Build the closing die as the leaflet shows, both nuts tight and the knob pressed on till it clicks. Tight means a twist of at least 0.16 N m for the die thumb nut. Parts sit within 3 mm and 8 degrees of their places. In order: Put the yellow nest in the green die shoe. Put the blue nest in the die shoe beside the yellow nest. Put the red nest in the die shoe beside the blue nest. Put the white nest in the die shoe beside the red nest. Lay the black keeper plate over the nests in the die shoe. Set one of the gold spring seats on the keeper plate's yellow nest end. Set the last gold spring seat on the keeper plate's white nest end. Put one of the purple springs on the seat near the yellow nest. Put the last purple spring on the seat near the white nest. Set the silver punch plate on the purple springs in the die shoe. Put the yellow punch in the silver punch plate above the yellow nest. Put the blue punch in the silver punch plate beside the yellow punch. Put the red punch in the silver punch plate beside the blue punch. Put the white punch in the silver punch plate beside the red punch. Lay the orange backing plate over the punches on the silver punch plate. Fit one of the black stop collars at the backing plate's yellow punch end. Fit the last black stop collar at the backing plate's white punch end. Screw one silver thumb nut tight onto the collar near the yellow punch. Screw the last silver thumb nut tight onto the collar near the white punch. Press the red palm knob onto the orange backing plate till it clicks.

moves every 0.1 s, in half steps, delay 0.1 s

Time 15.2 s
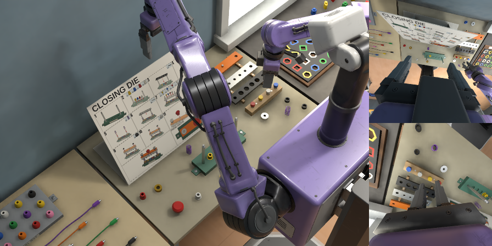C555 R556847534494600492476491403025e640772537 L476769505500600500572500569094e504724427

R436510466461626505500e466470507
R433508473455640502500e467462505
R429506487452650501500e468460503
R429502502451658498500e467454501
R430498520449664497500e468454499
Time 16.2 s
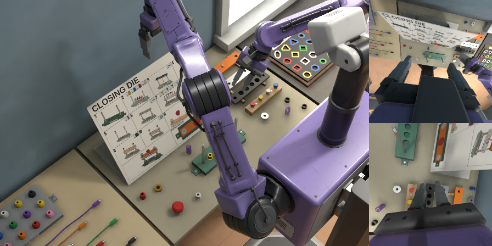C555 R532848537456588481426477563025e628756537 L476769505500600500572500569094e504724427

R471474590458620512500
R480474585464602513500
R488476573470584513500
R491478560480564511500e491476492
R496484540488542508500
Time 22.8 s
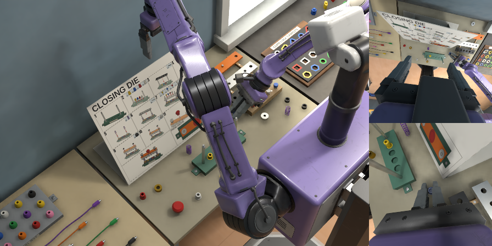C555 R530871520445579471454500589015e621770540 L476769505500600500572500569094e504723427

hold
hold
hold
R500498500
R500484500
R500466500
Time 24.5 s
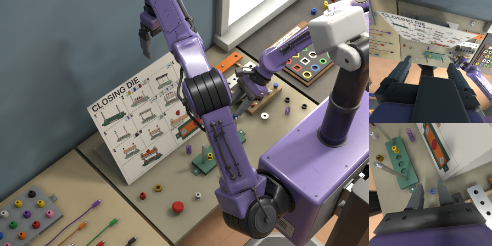C555 R530862520450582471450500587036e619760539 L476769505500600500572500569094e504723427

R508488506539464447500
R509492508539468451500e378420449
R508504508532474462500e405452458
R506514507523482473500e427476468
R503516503e453492482
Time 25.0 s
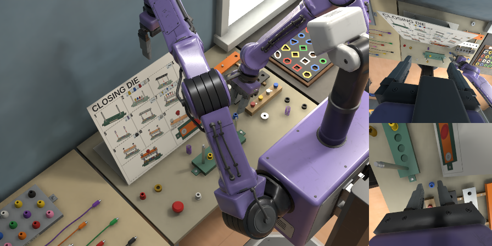C555 R532861521482597484434500575036e598746531 L476769505500600500572500569094e504724427

Re474498491
hold
hold
hold
hold
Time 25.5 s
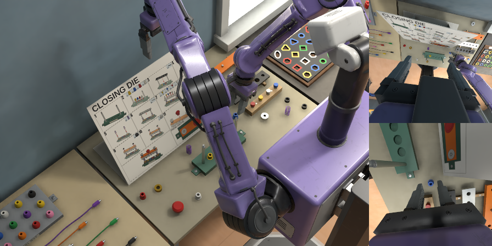C555 R532862521487598488431500573036e595746530 L476769505500600500572500569094e504724427

hold
R503516499
R503530499
R503548499
R502556501e476534505
R502548501e481532505
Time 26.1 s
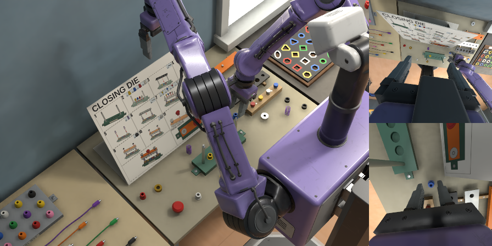C555 R532868521487598488431500572036e592749530 L476769505500600500572500569094e504724427

R500534500e488522503
R500518500e493512501
Re496506500
hold
R500500500502500501464
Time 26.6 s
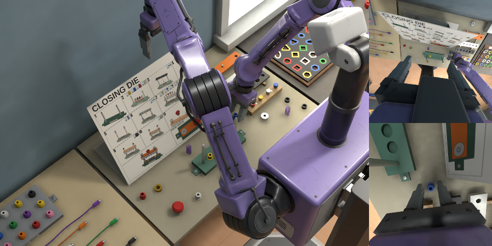C555 R532873521487598488431500573036e590752531 L476769505500600500572500569094e504724427

hold
hold
R500500500500500500500
hold
hold
hold
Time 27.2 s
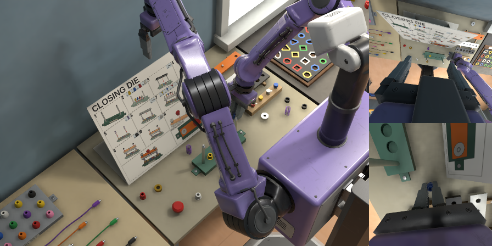C555 R532873521487598488431500572014e590752531 L476769505500600500572500569094e504724427

R498486499
R496470494
R480448476500494500500e505470489
R459432454500488500500e493466482
R434432425500482500500e467470470
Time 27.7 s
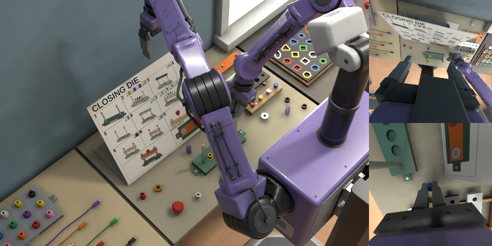C555 R530867519487598488430500571014e591748529 L476769505500600500572500569094e504724427

R416438402501480498500e443476460
R410450382501478498500e428484451
R413460370500476500500
R440476367500474500500
R470492373497476501500
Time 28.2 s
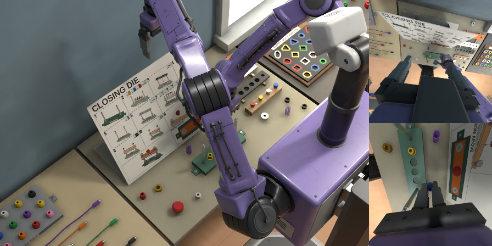C555 R515857498490599487420500560014e578744520 L476769505500600500572500569094e504724427

R495518397498480499500
R507542424497486501500
R509554456e455516467
R505554478
R503538493500498500500
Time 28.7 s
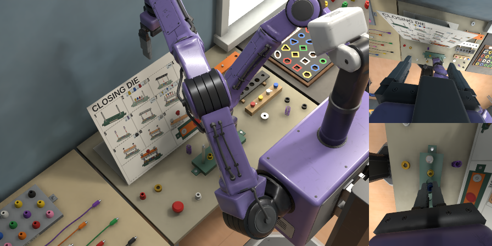C555 R514864484491598485415500553014e569745513 L476769505500600500572500569094e504724427

hold
hold
hold
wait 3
R500502500
R500506500
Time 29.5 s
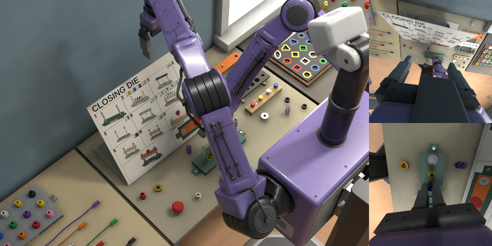C555 R514866483491598485415500552014e568747512 L476769505500600500572500569094e504724427

R500510500
R500514500
R500518500
R500518500
R500514500
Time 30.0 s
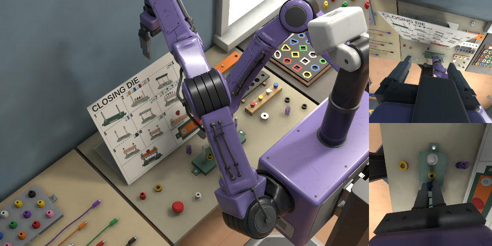C555 R514868483491598485415500552014e566748512 L476769505500600500572500569094e504724427

hold
hold
hold
R500502500500500500511
hold
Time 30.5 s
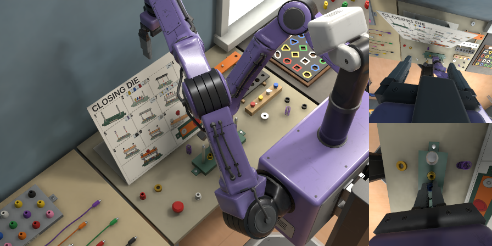C555 R514870483491598485415500552015e566749512 L476769505500600500572500569094e504724427

hold
hold
R500496500 L501502498
R500482500 L498512490500508500500
R500460500 L494528480500518500500
R501422503e538452508 L487558459498540499500
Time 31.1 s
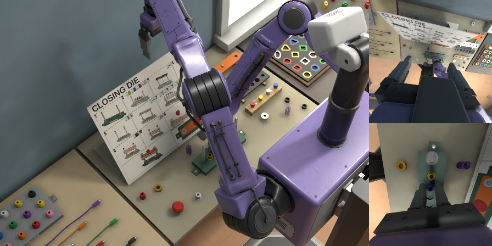C555 R514869484491598485415500552025e567748512 L476770505500600500573500568094e504723425

R506386507502496501500e562434514 L481588439498562499500
R519360521505478498500e585428526 L476616420498586499500
R535354539509454495500e598434534 L473634407498606499460
R552376560513426495500e603456545 L471642402500620500460
R567408577518402495500e601480553 L471646402500628500460
